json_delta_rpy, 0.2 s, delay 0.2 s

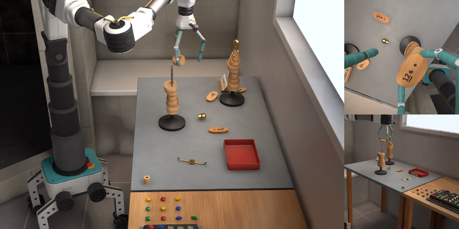R 461 -427 329, 0 0 -100, -90 43 0, 95, tips 0 -60 200, 44 24 199, -44 25 199. Base. Camera -366 -2156 1285, 34 77 -54, 91 -41 0

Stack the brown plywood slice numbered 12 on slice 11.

{"arm": {"position": {"x": -3.4, "y": 1.3, "z": -1.4}, "rotation": {"roll": 0.0, "pitch": 0.0, "yaw": 0.2}, "grip": 0.45}}
